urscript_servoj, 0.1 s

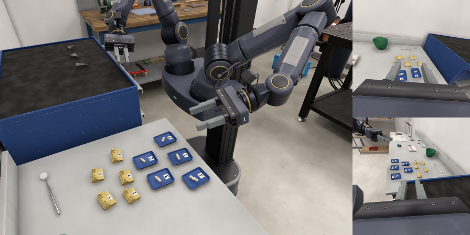R joints -24 21 -5 119 78 41 44, 398 76 223, 16 90 -41, 98 -9 17, 20. L joints -27 -44 -82 120 33 41 75, 304 471 197, 93 -23 -27, -20 -97 12, 52. Torso joints 474. Camera 566 900 565, -34 -73 -59, -91 42 0
servoj([-0.4151, 0.3700, -0.0847, 2.0770, 1.3573, 0.7095, 0.7614]) # right
rq_move(209) # right
servoj([-0.4724, -0.7630, -1.4235, 2.0926, 0.5738, 0.7218, 1.3022]) # left
rq_move(134) # left
set_torso([0.474])

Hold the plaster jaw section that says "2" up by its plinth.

servoj([-0.5857, 0.4696, -0.0949, 1.9187, 1.1169, 0.6291, 1.0660]) # right
servoj([-0.6521, -0.7251, -1.4772, 2.1431, 0.6552, 0.4094, 1.2782]) # left
